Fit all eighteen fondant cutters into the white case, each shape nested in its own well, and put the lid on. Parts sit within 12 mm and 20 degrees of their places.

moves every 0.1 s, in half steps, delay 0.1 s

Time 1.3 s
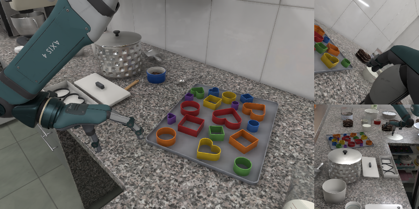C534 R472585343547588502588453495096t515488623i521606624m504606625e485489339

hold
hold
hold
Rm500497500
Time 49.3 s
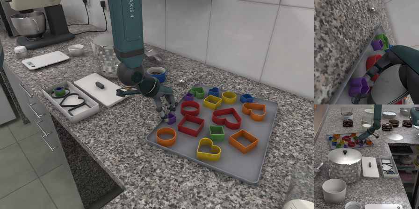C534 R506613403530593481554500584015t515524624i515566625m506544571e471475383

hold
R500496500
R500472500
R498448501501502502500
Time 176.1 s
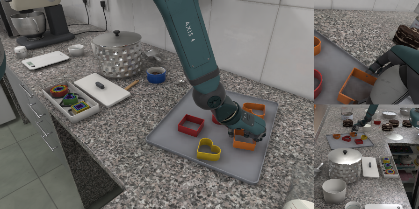C534 R560610373512592537595500469036t516511624i515581625m506544568e484487353

R460454514500496500500
R436470524500494500500
R417484531500492500500
R405494537500490500500
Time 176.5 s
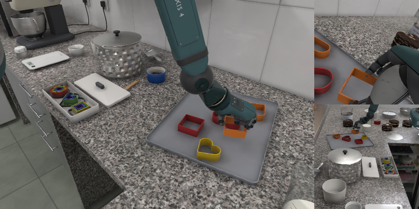C534 R550601376511592537596500472036t516511624i515581625m506544568e481474354

R397498538500488500500
R394500542501486502500t499504500i501496500
R394500542501486502500
R394502542501486502500
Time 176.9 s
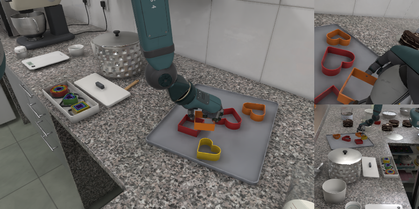C534 R528601383508592537598499480036t515511624i515581625m506544568e478468360

R394502542501484502500
R395500544500482500500
R395500544500480500500
R392502543501480502500
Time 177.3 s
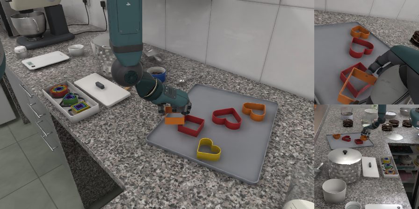C534 R506601391504592538600499492036t515511624i516581626m506544568e474465368

R394502542501480502500
R394500542501478502500
R394500542500474500500
R395500544500472500500
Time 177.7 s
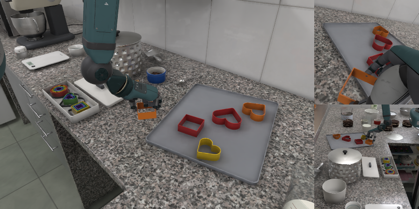C534 R483601399497593538600500508036t515511624i516581626m506544568e469466379

R395500544501472502500
R392500543501472502500
R392502543501468502500
R392502543500466500500
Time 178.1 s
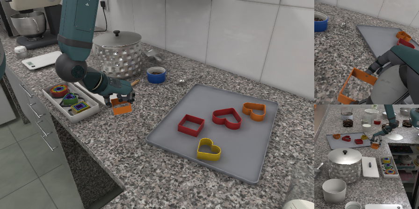C534 R461601407489593536596500529036t515511624i516581626m506544568e461469393

R392500543501466502500
R392500543501464502500
R396502541503464501500
R406506536501468502500
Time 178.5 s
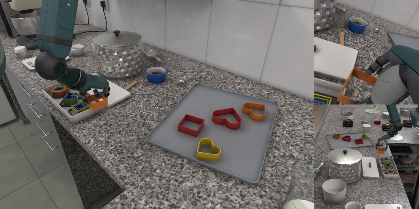C534 R439601416481593532585500552036t515511624i516581626m506544568e446471407

R422512531501472502500
R443518524501480502500
R461522516501486502500
R478516510
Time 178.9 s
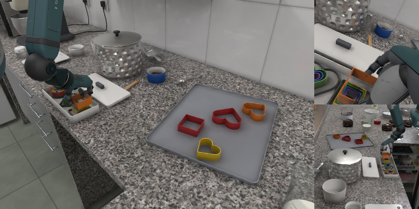C534 R424604421475593528575500566036t515511624i516581626m506544568e432474416

hold
hold
hold
R502502499500504504500
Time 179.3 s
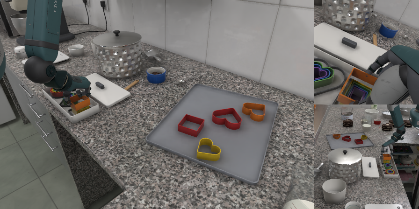C534 R422605422474592528574500568036t515511624i516581626m506544568e429477417

R504506498499508507500
R501514497
R501520497501502502500
R500524500501502502500
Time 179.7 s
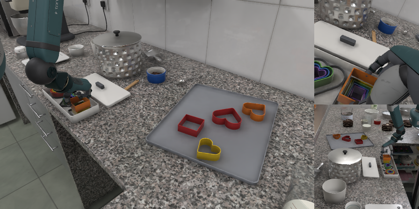C534 R423607422472592529576503565036t515511624i516581626m506544568e430478417

R499526498t501505500
R501526497
R501522497
R499514498
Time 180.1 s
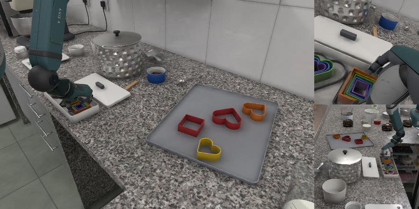C534 R423613421472591529577503564036t515511624i516581626m506544568e430484419

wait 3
Rt500502500i500498500
Rt499500500i499500500
Rt500498500i500502500
Rt500498500i500502500
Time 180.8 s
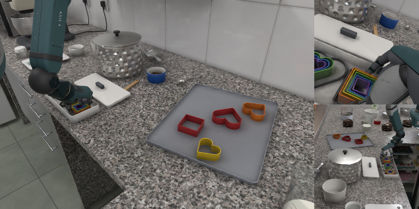C534 R422614421472591529577503564037t515511625i515582626m506544568e430486419

hold
Ri500501500
R500484500t500498500i500503500m500500503
R500458500m500500505
R516446497498500496500t500499500
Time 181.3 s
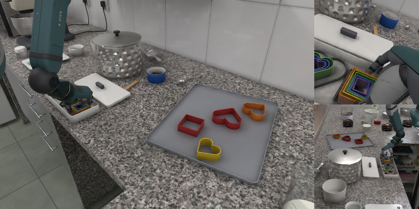C534 R422613421472591529577503564040t515508625i515584626m506543569e430485419

R541454488497500488500m500500503
R569468482494500481500t500492500i500508500
R589480477491500476500m500500501
R598488475488500475500
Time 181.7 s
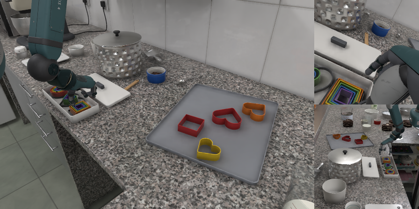C534 R430604419479594527577499564045t515506625i515588626m506543573e436473413

R604494473486500474500
R606496472484498474500
R607498469482498475500
R608498471482496475500
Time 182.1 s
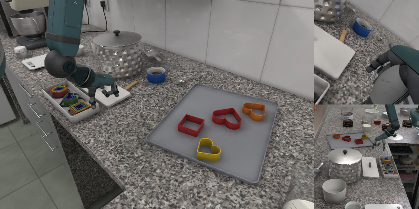C534 R452602413496598517575491565054t515500625i515594626m506543574e451469403

R606498472480494476500
R606498472480492476500
R608500471479492479500
R608502471477490479500
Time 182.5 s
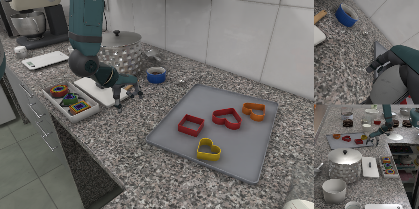C534 R475602407513599504570488570054t515500625i515594626m506543574e461466391

R606502472477488479500
R608502471476488480500
R605504470476488480500
R601508472476486482500
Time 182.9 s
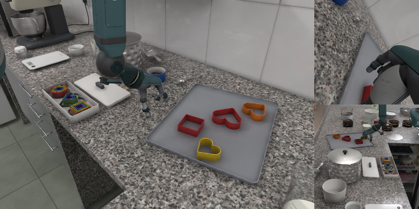C534 R498602401528595489563491577054t515500625i515594626m506543574e467465382

R596512474477486484500
R580518477478488486500
R556528483484488490500
R533524490488492492500
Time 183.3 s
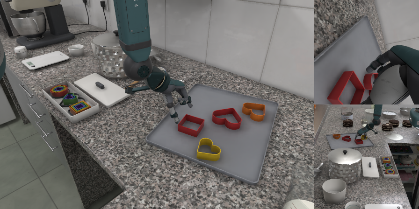C534 R518605396540589477554497584054t515500625i515594626m506543574e473470376

R514512496
R504502498
hold
hold
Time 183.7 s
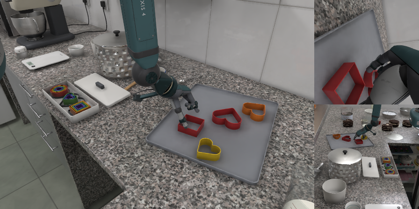C534 R522608394544586474551500586054t515500625i515594626m506543574e475474375

R500512500500500500500
R500522500t500503500i500497500
R500526500m500500499
R500524500m500500501
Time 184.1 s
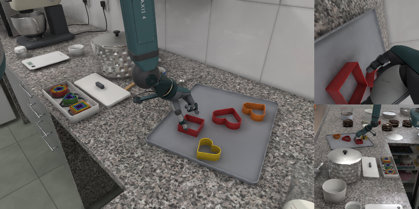C534 R522610394544586474551500586053t515500625i515593626m506543574e475476375

R498514501t500503500i500497500m500500499
R498506501t500499500i499500500m500500501
Rt500500499
Rt500504500i500496500
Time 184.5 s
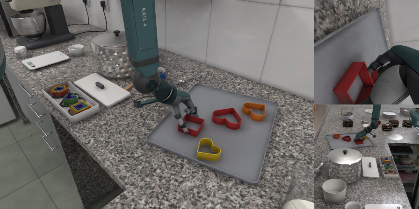C534 R522614394544586474551500586048t515503625i515590626m506543574e476479376

Ri500496500
Rt500506500i500496500
Ri500496500
Rt500499500i500499500
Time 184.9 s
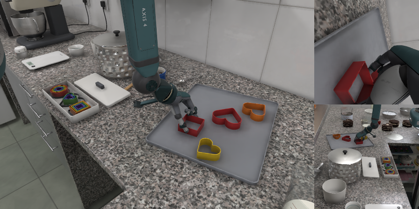C534 R522614394544586474551500586043t515507624i515587626m506543574e476479376

Rt500502500i501496500m500500498
Rm500500497
Rt500505500m500500497
Rm500500497
Ri500496500m500500497
hold
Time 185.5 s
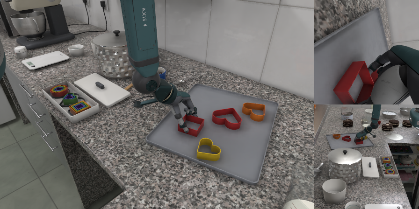C534 R522614394544586474551500586042t515507624i515586625m506544570e476479376

R502500499501502502500
R504500498510516513500
R506500499518532525500
R507500497523540531500
R505498498524542529500
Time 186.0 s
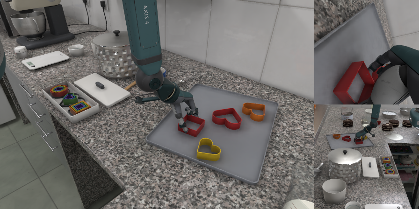C534 R523614394533591476560499580042t514507624i515586625m506543569e476478375

R505498498527544525500
R506500495527546521500t503504500m500500499
R506500493528546518500
R504500494529548515500
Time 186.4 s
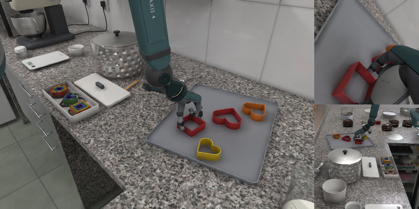C534 R523614394509599488582500557042t515507624i515586625m506544569e476476372

R504500494530548513500
R503500492531546510500t500504500
R500500491532546507500
R499502492534546507500
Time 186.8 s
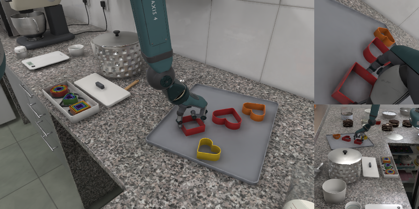C534 R523614394498600509597500525042t517507624i515586625m506543568e477476370

R499502494534544502500
R499502492535542500500
R497504493538540496500
R497504493535534495500
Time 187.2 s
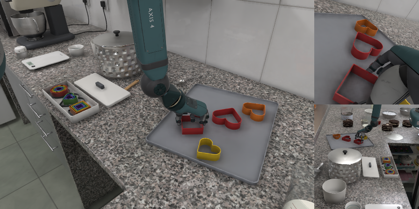C534 R523614393503594534600500493042t516507624i515586625m506543568e479479369

R499502498510510498500
R501494502486486502500
R503468503482484504500
R498446501492492501500
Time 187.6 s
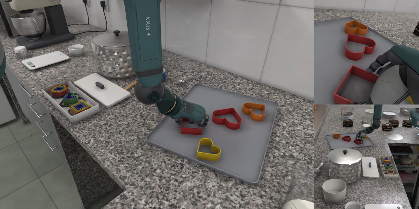C534 R523614393507590542599500484042t516507624i515586625m506543568e479480368

R482444504498496501500
R463456510500494500500
R440470518500492500500
R419484526500488500500t499504500
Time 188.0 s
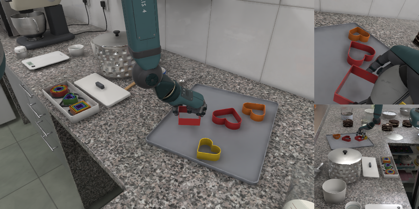C534 R519603394505592539599500489042t516507624i515586625m506543568e476469368

R405492528500484500500
R400498530500484500500
R396500532501482502500
R394502533501480502500
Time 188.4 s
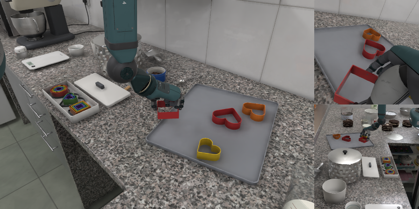C534 R501601399501592539600499499042t515507624i515586625m506543568e472466375

R394500533500478500500
R394500533500476500500
R395500535501476502500
R395502535501474502500
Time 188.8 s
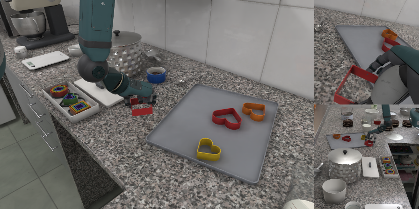C534 R479601405495592538599499515042t515507624i515586625m506543568e466467386

R394502533501472502500
R394500533501470502500
R394500533501470502500
R396500532501468502500
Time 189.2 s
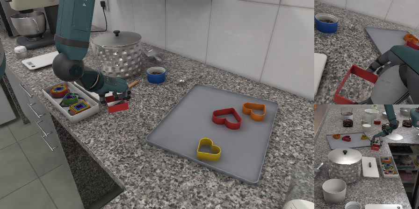C534 R457601411487592536594500534042t515507624i515586625m506543568e456470399

R396502532500466500500
R399502533500466500500
R409506528501470502500
R425510523501476502500
